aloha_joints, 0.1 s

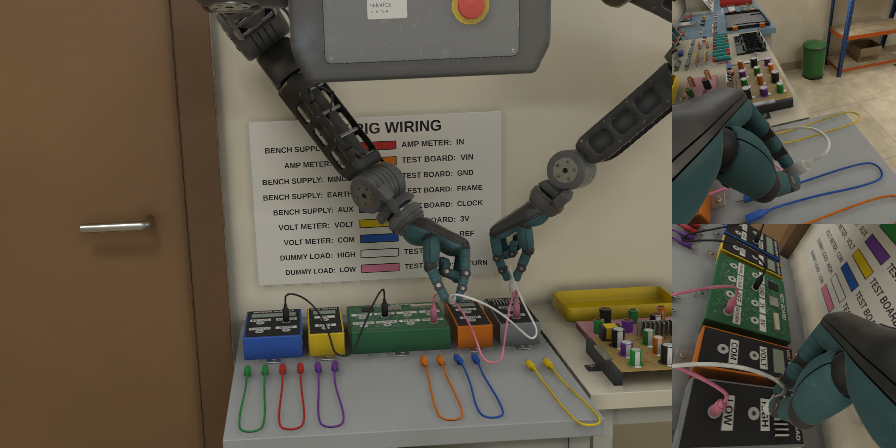R joints 59 61 -115 105 62 -11 -12, 353 -211 112, 1 0 -100, 41 91 0, 0, tips 15 37 124, 16 53 125, 6 44 64, -10 43 57. L joints 80 0 -146 100 39 7 62, 164 -71 139, -50 -1 -87, -1 100 0, 0, tips 16 -37 125, 16 -58 126, 7 -45 62, -11 -43 56. Torso joints 589. Base. Camera -1296 153 610, 97 -3 -23, -4 -100 -4
[1.395, 0.005, -2.542, 1.751, 0.686, 0.120, 1.085, 0.00, 0.016, -0.037, 0.125, 0.016, -0.058, 0.126, 0.007, -0.045, 0.062, -0.011, -0.043, 0.056, 1.025, 1.071, -2.000, 1.841, 1.088, -0.183, -0.212, 0.00, 0.015, 0.037, 0.124, 0.016, 0.053, 0.125, 0.006, 0.044, 0.064, -0.010, 0.043, 0.057, 0.589, 0.000, 0.000, 0.000]

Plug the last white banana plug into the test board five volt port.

[1.394, 0.009, -2.541, 1.752, 0.684, 0.118, 1.082, 0.00, 0.017, -0.048, 0.121, 0.018, -0.047, 0.122, 0.006, -0.045, 0.062, -0.010, -0.043, 0.056, 1.080, 1.048, -2.075, 1.834, 1.134, -0.145, -0.219, 0.00, 0.016, 0.044, 0.121, 0.018, 0.046, 0.122, 0.006, 0.044, 0.064, -0.010, 0.042, 0.057, 0.589, 0.000, 0.000, 0.000]
